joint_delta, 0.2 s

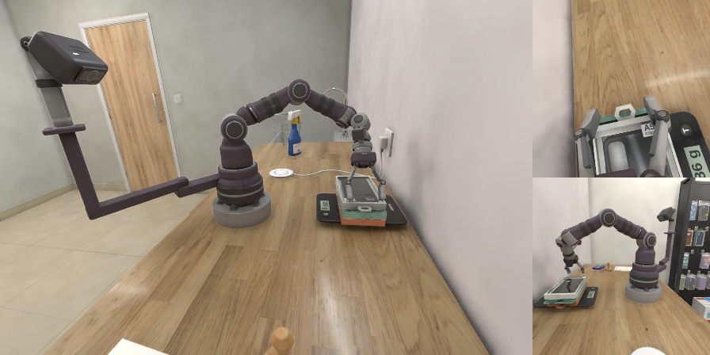R joints -65 60 -14 69 46 52 -113, 284 174 1008, 44 -45 -77, -72 -69 0, 57. Camera 573 -304 1260, -77 53 -35, 59 81 -7

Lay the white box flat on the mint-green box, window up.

R469480494429615573383527
